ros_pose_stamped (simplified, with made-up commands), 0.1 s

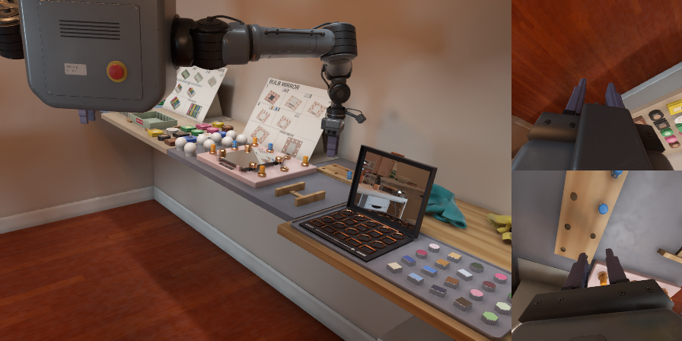R 417 -620 93, 0 0 -100, -96 30 0, 34. L 480 270 141, 0 0 -100, 99 -12 0, 38. Base. Camera -1100 -422 543, 94 4 -33, 6 -100 5
right_pose: {position: {x: 0.4171, y: -0.6198, z: 0.0926}, orientation: {x: -0.593, y: 0.805, z: -0.002, w: 0.001}}
right_gripper: {position: 0.0337}
left_pose: {position: {x: 0.4801, y: 0.2698, z: 0.1413}, orientation: {x: -0.750, y: -0.662, z: 0.000, w: 0.000}}
left_gripper: {position: 0.0381}
base: {forward: 0.0000, left: 0.0000, turn_left: 0.000}

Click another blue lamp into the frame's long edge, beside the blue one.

right_pose: {position: {x: 0.3888, y: -0.6587, z: 0.0875}, orientation: {x: -0.593, y: 0.805, z: -0.002, w: 0.000}}
left_pose: {position: {x: 0.4802, y: 0.2699, z: 0.1413}, orientation: {x: -0.750, y: -0.662, z: -0.001, w: 0.001}}
base: {forward: 0.0001, left: 0.0000, turn_left: 0.000}
